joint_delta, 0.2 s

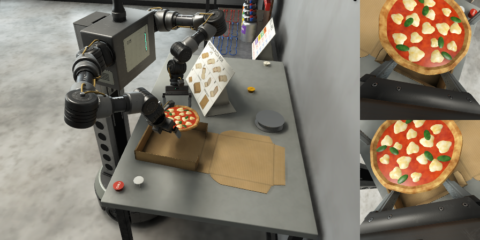R joints 100 60 -114 129 -47 4 -108, 409 -236 155, 4 50 -87, 100 -9 -1, 110. L joints 100 0 -109 125 -52 -28 -36, 379 -74 154, 21 -45 -87, -90 -43 0, 110. Torso joints 755. Base. Camera 891 -1126 1022, -33 71 -62, 91 42 0

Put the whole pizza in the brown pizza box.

R501501500503500499500500 L501498500502499498502500 B498500498
